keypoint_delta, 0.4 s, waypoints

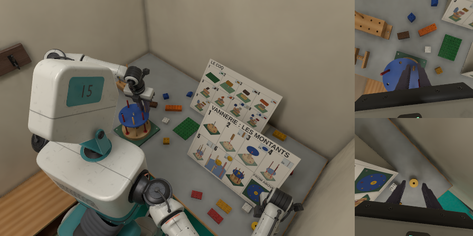R 317 985 269, 0 100 0, -14 0 -99, 56. L -162 881 788, 6 98 18, 95 -1 -30, 24. Base. Camera 1812, 0 77 64, 100 0 0

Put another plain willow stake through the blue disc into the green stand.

L499451502 B500500500
